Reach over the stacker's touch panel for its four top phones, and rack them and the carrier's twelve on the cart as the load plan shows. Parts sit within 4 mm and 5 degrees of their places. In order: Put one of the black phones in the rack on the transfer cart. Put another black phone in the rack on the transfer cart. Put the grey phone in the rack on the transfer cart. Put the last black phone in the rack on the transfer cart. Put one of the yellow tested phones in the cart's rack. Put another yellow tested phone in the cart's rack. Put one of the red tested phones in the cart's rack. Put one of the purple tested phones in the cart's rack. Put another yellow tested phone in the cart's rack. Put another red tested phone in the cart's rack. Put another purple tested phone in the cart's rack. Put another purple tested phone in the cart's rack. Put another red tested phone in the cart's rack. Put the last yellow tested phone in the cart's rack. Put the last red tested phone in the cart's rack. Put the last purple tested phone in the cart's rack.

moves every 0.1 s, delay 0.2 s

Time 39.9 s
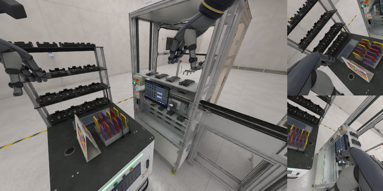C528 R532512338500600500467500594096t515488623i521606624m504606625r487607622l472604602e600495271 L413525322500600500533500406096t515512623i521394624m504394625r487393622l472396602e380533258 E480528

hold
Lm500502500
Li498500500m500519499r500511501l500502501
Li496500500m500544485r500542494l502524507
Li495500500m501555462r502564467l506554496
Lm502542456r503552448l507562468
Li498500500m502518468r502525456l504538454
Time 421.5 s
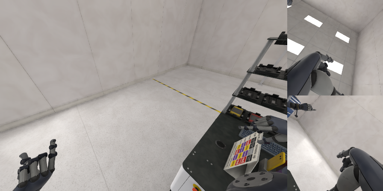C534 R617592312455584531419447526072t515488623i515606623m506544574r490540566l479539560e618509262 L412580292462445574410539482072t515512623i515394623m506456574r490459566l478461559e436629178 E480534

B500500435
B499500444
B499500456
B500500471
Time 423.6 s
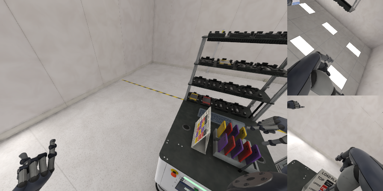C534 R622590310453583528429445544055t515498625i515593627m506544574r490540566l479540559e618508262 L412580292462445574410539482072t515512623i515394623m506456574r490459566l478461559e436629178 E480534

R517499497489514507500m500500497r500500497l501501498
R517500498490515506500t499492498i499511498m500500502r500500502l500499502
R517501499490515506500t499481498i499521498m500500504r500500502
R517502499489514506500t499476498i499524498r500499503l500499503
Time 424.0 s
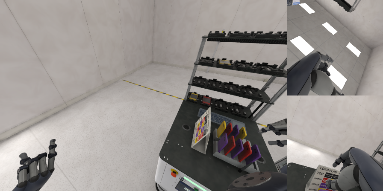C534 R629589308449582525447447566021t516521626i516571627m506544570r490540562l479540556e618509263 L412580292462445574410539482072t515512623i515394623m506456574r490459566l478461559e436629178 E480534

R517503499489514506500r500500502
R518504499490515506500r500500502
R518505499490515506500t500497500l500500501
R518506500489515505500
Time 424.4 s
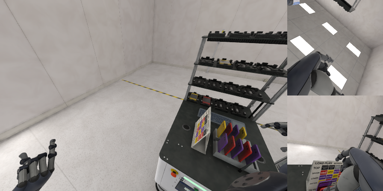C534 R636590308447582523468455583056t515499624i515595625m506544574r490539565l479539559e618510265 L412580292462445574410539482072t515512623i515394623m506456574r490459566l478461559e436629178 E480534

R517507500489515505500
R517507500489514505500
R517507499489514505500
R518509499489515505500
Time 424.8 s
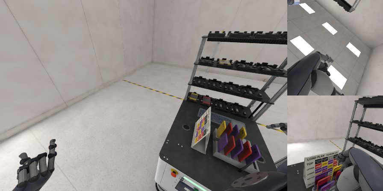C534 R644592307445580523491467594059t515496624i515597625m506544574r490540566l478539560e619511267 L412580292462445574410539482072t515512623i515394623m506456574r490459566l478461559e436629178 E480534

R518510499490515505500
R518511499489515504500
R517511500489515504500
R517512500489515504500
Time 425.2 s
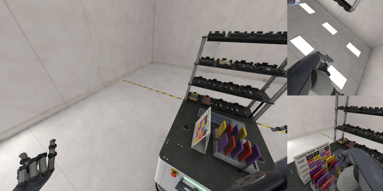C534 R651596307443579522514483598059t515496624i515597625m506544574r490540566l478539560e620513269 L412580292462445574410539482072t515512623i515394623m506456574r490459566l478461559e436629178 E480534

R517513500489514504500
R517515500489514504500
R516520500489514504500
R511530501491511503500
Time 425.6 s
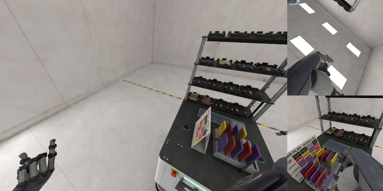C534 R659601307443579521536501593059t515496624i515597625m506544574r490540566l478539560e620516273 L412580292462445574410539482072t515512623i515394623m506456574r490459566l478461559e436629178 E480534

R505540502494508502500
R500544503497504501500e509526507
R496542504
R495539503
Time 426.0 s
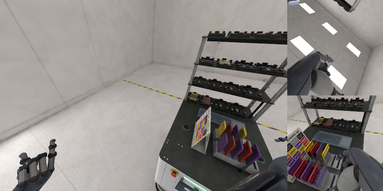C534 R664614307442579520550515585059t515496624i515597625m506544574r490540566l478539560e623523276 L412580292462445574410539482072t515512623i515394623m506456574r490459566l478461559e436629178 E480534

R496532502
R497519501
hold
hold
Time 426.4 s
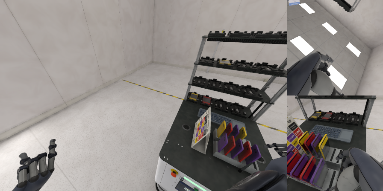C534 R662630308442579520551516585059t515496624i515597625m506544574r490540566l478539560e626534278 L412580291462445574410539482072t515512623i515394623m506456574r490459566l478461559e436629178 E480534

hold
hold
hold
hold
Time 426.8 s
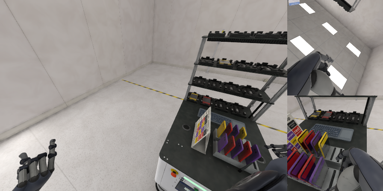C534 R662632309442579520551516585059t515496624i515597625m506544574r490540566l478539560e627535278 L412580292462445574410539482072t515512623i515394623m506456574r490459566l478461559e436629178 E480534

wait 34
R492512503500501500500
R484523507
R481526509
R483523509
R485520506
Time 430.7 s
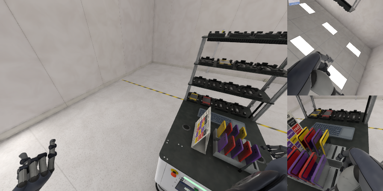C534 R659637310442579521552516584059t515496624i515597625m506544574r490540566l478539560e627536278 L412580292462445574410539482072t515512623i515394623m506456574r490459566l478461559e436629178 E480534

R486517503
R492510501
hold
hold
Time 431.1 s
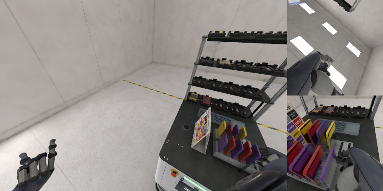C534 R652645313442579521552516584059t515496624i515597625m506544574r490540566l478539560e628540278 L412580291462445574410539482072t515512623i515394623m506456574r490459566l478461559e436629178 E480534

hold
Rt500506500i500494500
Rt500513500i500487500
Ri500487500
Rt500512500i500502500
Rt500505501i500493501
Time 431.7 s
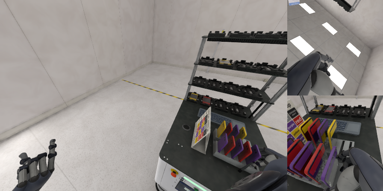C534 R651646313442579521552516584051t515502624i515592625m506544574r490540566l478539560e628540278 L412580292462445574410539482072t515512623i515394623m506456574r490459566l478461559e436629178 E480534

Rt501514500i501482500m500500497r500501498l501501498
Rt501521499i502469499r500500497
Rt501524498i502470498m500500497l501501497
Rm500500497r500500497
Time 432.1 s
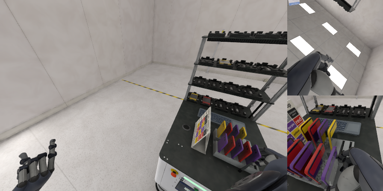C534 R651646313442579521552516584047t515506625i515592625m506544574r490540566l479539559e628540278 L412580292462445574410539482072t515512623i515394623m506456574r490459566l478461559e436629178 E480534

Rm500500497r500500497l500500498
Rt502525498i502472498m500500497r500500497l500500498
Rm500500497r500500497l500500498
hold
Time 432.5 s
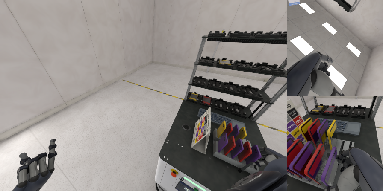C534 R652646313442579521552515584046t515506625i515591625m506544569r490540562l479540556e628540278 L412580291462445574410539482072t515512623i515394623m506456574r490459566l478461559e436629178 E480534

Rm500500497r500501497l500501498
R499495499
R499481499m500500497l500501498
R500466499
R500457499m500501498r499501499l500501498
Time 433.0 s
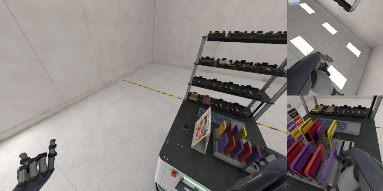C534 R651645313442579521552516584046t514506625i515591625m506544565r490541558l479541553e627539278 L412580291462445574410539482072t515512623i515394623m506456574r490459566l478461559e435629178 E480534

R499454500
R500454500
R501454501r500501499
R501454502501498499500
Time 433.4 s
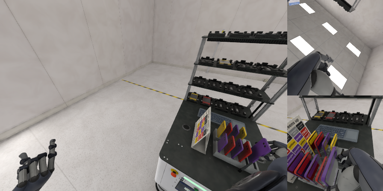C534 R651627313443579521552515584047t515506625i515590625m506545562r490542557l478542551e624526277 L412580292461445574410539482072t515512623i515394623m506456574r490459566l478461559e436629178 E480534

R503455503502496496500
R506460505504492493500
R508469507506489490500
R510481508508487489500
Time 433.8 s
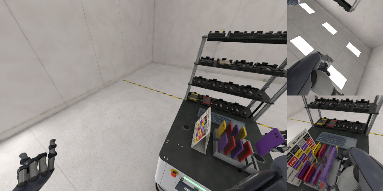C534 R652608314445581520549512586047t515506625i515590625m506545562r490542556l478542551e617512275 L412580291461445574410539482072t515512623i515394623m506456574r490459566l478461559e436629178 E480534

R511489508508487488500
R511492508508487488500
R510491509508487488500
R509491508507487487500
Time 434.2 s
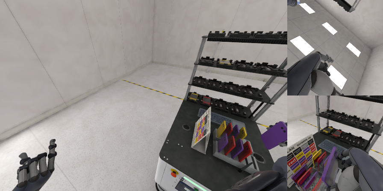C534 R657601317456588520532495594047t515506625i515590625m506545562r490542556l478542551e616509273 L412580291462445574410539482072t515512623i515394623m506456574r490459566l478461559e436629178 E480534

R508491508508487487500e503504499
R507492508508487488500e504505499
R507493508508487488500
R507493509508487488500
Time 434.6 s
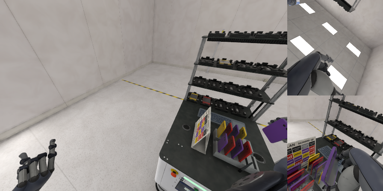C534 R662598321469592523511480597047t515506625i515590625m506545562r490542556l478542551e618511271 L412580292462445574410539482072t515512623i515394623m506456574r490459566l478461559e436629178 E480534

R506493508507487487500
R505493507507487487500
R505494508508487487500
R504495508508487488500
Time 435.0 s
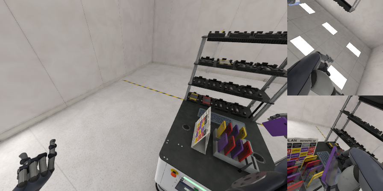C534 R665595325481594528487470594047t515506625i515590625m506545562r490542556l478542551e619513269 L412580292462445574410539482072t515512623i515394623m506456574r490459566l478461559e435629178 E480534

R503495508508487488500
R502495508508487488500
R501495508507487487500
R501496508507487487500
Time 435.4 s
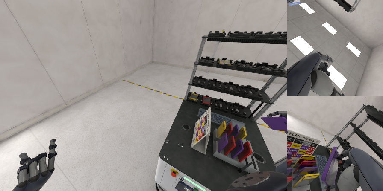C534 R667593329493593536463464586047t515506625i515590625m506545562r490542556l478542551e621516268 L412580291462445574410539482072t515512623i515394623m506456574r490459566l478461559e436629178 E480534

R500497507507488488500
R500498506507489490500
R500498505505492493500
R500498502502496496500
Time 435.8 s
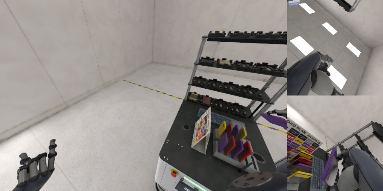C534 R668592332502589545441464573047t516505625i515590625m506545562r490542556l478542551e623518267 L412580291462445574410539482072t515512623i515394623m506456574r490459566l478461559e436629178 E480534

R499499500
hold
hold
hold
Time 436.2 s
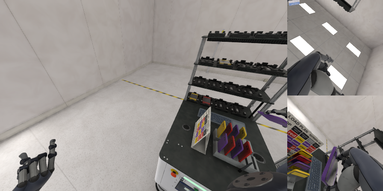C534 R668592333504588548436465568047t516505625i515590625m506545562r490542556l478542551e623519267 L412580291462445574410539482072t515512623i515394623m506456574r490459566l478461559e436629178 E480534

hold
B503500506
B510500520
R498499502 B519501537
L497502503 B527501551
R496500506 L496502504 B532502561
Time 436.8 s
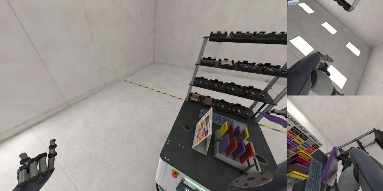C534 R668592334504587548436465568047t516505625i515590625m506545562r490542556l478542551e623519268 L412580292462444574410539482072t515512623i515394623m506456574r490459566l478461559e435629179 E480534

R497499504500499499500 B536502568
L498500499 B537502571
R499498498500500500500 B536502568
B532502563
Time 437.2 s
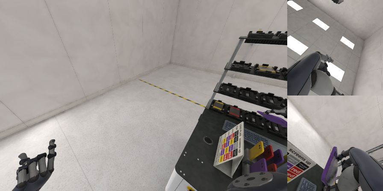C534 R668592334503588548435465568047t516505625i515590625m506545562r490542556l478542551e623519267 L412580291462445574410539482072t515512623i515394623m506456574r490459566l478461559e435629177 E480534

B527502552
B521501538
R501498496 B513501521
R502498495 L502499497
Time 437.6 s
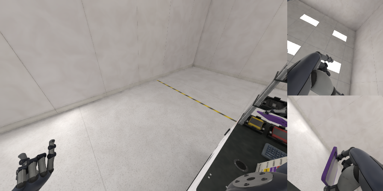C535 R668592334504588548435466568047t516505625i515590625m506545562r490542556l478542551e624519266 L412581291462445574410539482072t515512623i515394623m506456574r490459566l478461559e436629177 E480534

R503499494
hold
R500499499 L500500500
hold
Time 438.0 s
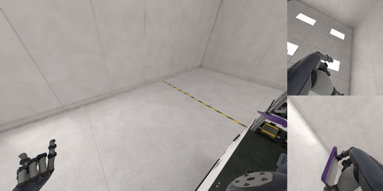C534 R668592333504588548435466568047t516505625i515590625m506545562r490542556l478542551e624519267 L412580291462445574410539482072t515512623i515394623m506456574r490459566l478461559e436629178 E480534

hold
hold
hold
hold
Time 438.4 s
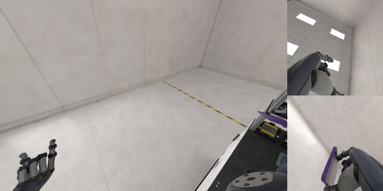C534 R668592333503588548435465568047t516505625i515590625m506545562r490542556l478542551e624520267 L412581291462445574410539482072t515512623i515394623m506456574r490459566l478461559e436629177 E480534

hold
B500500500
hold
B504500497
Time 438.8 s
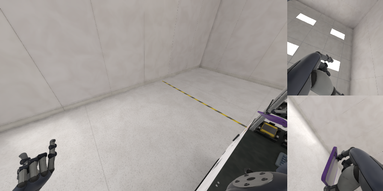C534 R668592333503588548435465568047t516505625i515590625m506545562r490542556l478542551e623520267 L412580292462445574410539482072t515512623i515394623m506456574r490459566l478461559e436629178 E480534

B509500493
B516500486
B522500480
R499500502 L499501503 B528499474
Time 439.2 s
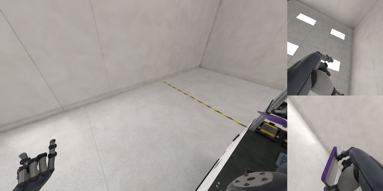C534 R668591334503587548435465568047t516505625i515590625m506545562r490542556l478542551e623520268 L412580292462445574410539482072t515512623i515394623m506456574r490459566l478461559e435629179 E480534

B534499469
R501499499 B540498465
B545498462
B550498459
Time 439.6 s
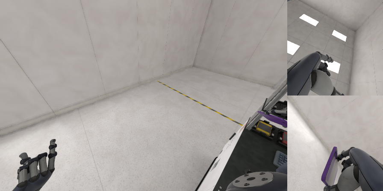C534 R668592333504588548435465568047t516505625i515590625m506545562r490542556l478542551e624520267 L412580292462445574410539482072t515512623i515394623m506456574r490459566l478461559e436629178 E480534

B555497456
R499500501t500525498r500501500 B559497452
B563497450
L501500501 B566496448
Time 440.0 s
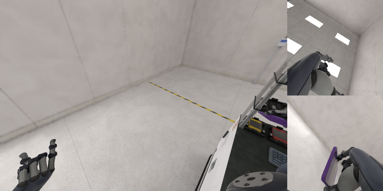C534 R668591333503587548435465568047t516505625i515590625m506545562r490542556l478542551e624520267 L412581292462445574410539482072t515512623i515394623m506456574r490459566l478461559e436629178 E480534

B569496444
B571496445
B572496444
B574495442
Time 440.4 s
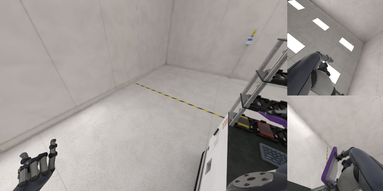C534 R668591333504588548435465568047t515505625i515590625m506545562r490543556l478542551e624520267 L412581292462445574410539482072t515512623i515394623m506456574r490459566l478461559e436629178 E480534

R501500499 B575495442
B575496443
B574496443
B573495442
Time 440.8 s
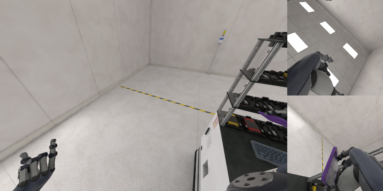C534 R668591333504588548435465568047t515505625i515590625m506545562r490543556l478542551e624520267 L412581292462445574410539482072t515512623i515394623m506456574r490459566l478461559e436629178 E480534

B572495443
B570496447
B567496450
B563496450
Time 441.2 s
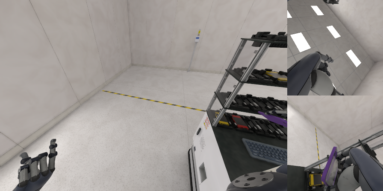C534 R669591333504588548435465568047t515505625i515590625m506545562r490543556l478542551e624520267 L412581292462445574410539482072t515512623i515394623m506456574r490459566l478461559e436629178 E480534

R500499499 B560497453
B556497458
B552497460
B547498463
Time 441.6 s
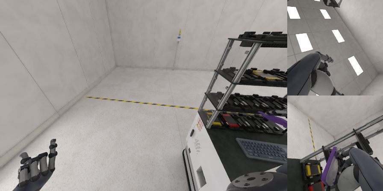C534 R668592333504588548435465568047t515505625i515590625m506545562r490543556l478542551e624520267 L412581292462445574410539482072t515512623i515394623m506456574r490459566l478461559e436629178 E480534

R500499499 B542498469
B536498473
R500499499 B531499478
L500499497 B525499485
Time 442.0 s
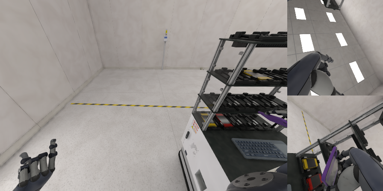C534 R668592333503588548435465568047t515505625i515590625m506545562r490543556l478542551e624520266 L412581292462445574410539482072t515512623i515394623m506456574r490459566l478461559e436629178 E480534

R499499500 B518499489
L499500498 B512499492
B506499496
hold
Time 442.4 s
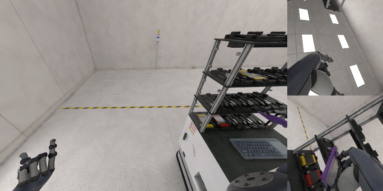C535 R668592333503588548435465568047t515505625i515590625m506545562r490543556l478542551e624520266 L412581291461445574410539482072t515512623i515394623m506456574r490459566l478461559e436629177 E480534

hold
hold
hold
hold
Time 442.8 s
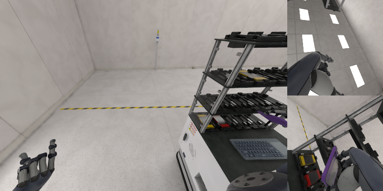C534 R668592333503588548435465568047t515505625i515590625m506545562r490543556l478542551e623520267 L412581292462445574410539482072t515512623i515394623m506456574r490459566l478461559e436629178 E480534

hold
hold
R500499499
hold
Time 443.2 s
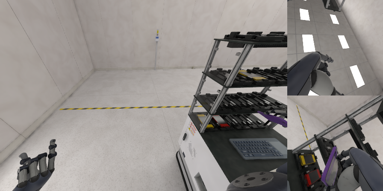C534 R668592333503588548435465568047t515505625i515590625m506545562r490543556l478542551e623519267 L412581291462445574410539482072t515512623i515394623m506456574r490459566l478461559e436629178 E480534

B500500500
hold
R499499500
R495499503502496497500
R491499506505492493500
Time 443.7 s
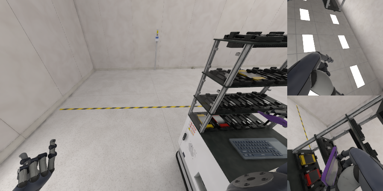C534 R668592333503588548435465568047t515505625i515590625m506545562r490543556l478542551e623520267 L412581292462445574410539482072t515512623i515394623m506456574r490459566l478461559e436629178 E480534

R488500508506490490500
R487500510507488489500
R486500510508487489500
R486502509508487489500
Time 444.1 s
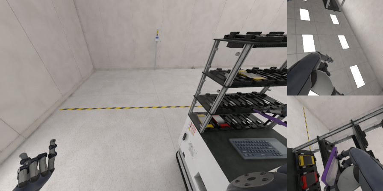C534 R664592337507584554424469558047t515505625i515590625m506545562r490543556l478542551e623519266 L412581292462445574410539482072t515512623i515394623m506456574r490459566l478461559e436629178 E480534

R486503508507488488500
R485504508507488488500
R483505508507488489500
R480507509508487489500
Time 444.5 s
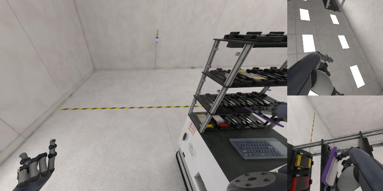C534 R659593341510576565411478539047t515505625i515590625m506545562r490543556l478542551e623519266 L412581292462445574410539482072t515512623i515394623m506456574r490459566l478461559e436629178 E480534

R475510509508487489500
R471511510507488489500
R469513516506489490500
R469513524505490491500
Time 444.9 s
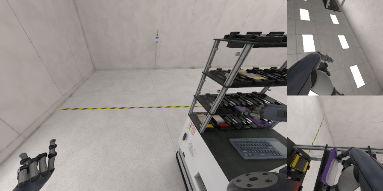C534 R649596346508566575402490519047t515505625i515590625m506545562r490543556l478542551e624519265 L412581292462445574410539482072t515512623i515394623m506456574r490459566l478461559e436629178 E480534

R477510535503494495500
R488505544
R494503547
R494502545
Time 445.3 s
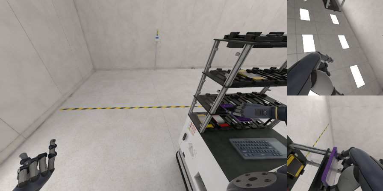C534 R639601358506560579400500508047t515505625i515590625m506545562r490543556l478542551e625522268 L412581292461445574410539482072t515512623i515394623m506456574r490459566l478461559e436629178 E480534

R493501541501500500500
R493500538e499521522
R494500533e499521520
R495500527
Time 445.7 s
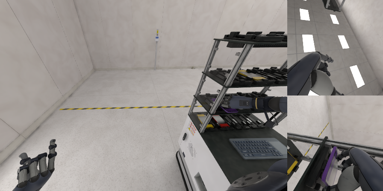C534 R636602377506560580400500507047t515505625i515590625m506545562r490543556l478542551e626532277 L412581291462445574410539482072t515512623i515394623m506456574r490459566l478461559e436629178 E480534

R497499516
hold
hold
hold
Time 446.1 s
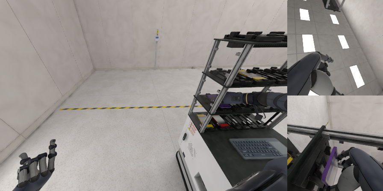C534 R634602386506560579400500508047t515505625i515590625m506545562r490543556l478542551e625540284 L412581291462445574410539482072t515512623i515394623m506456574r490459566l478461559e436629178 E480534

hold
hold
hold
R500499500
